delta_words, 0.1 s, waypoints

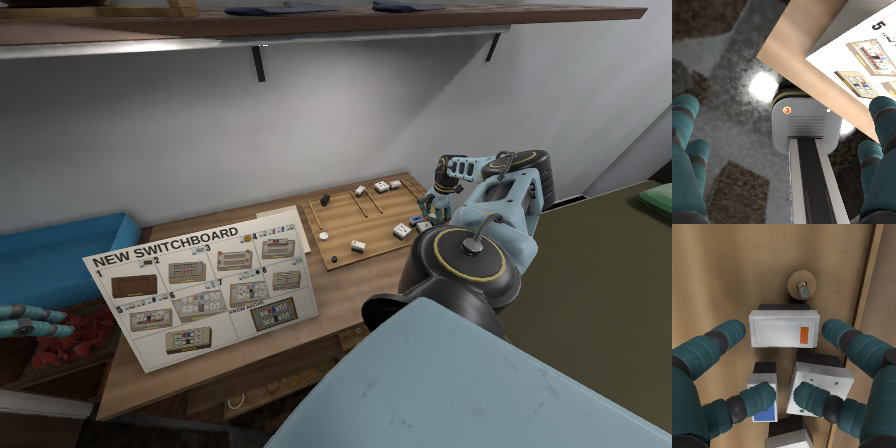R 350 583 592, 0 100 0, 37 0 -93, 51, tips 19 -34 131, 19 34 131, -19 14 109, -19 -13 109. L -466 354 76, 0 100 0, 58 0 81, 112, tips 19 66 131, 19 -66 131, -19 -66 131, -19 66 131. Base. Head -54 46. Camera 625, 0 72 70, 100 0 0

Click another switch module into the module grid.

R right 0 close 5t500505500i500495500m500500500r500499500 L right 0 tipaway 0 B500500499 E501500
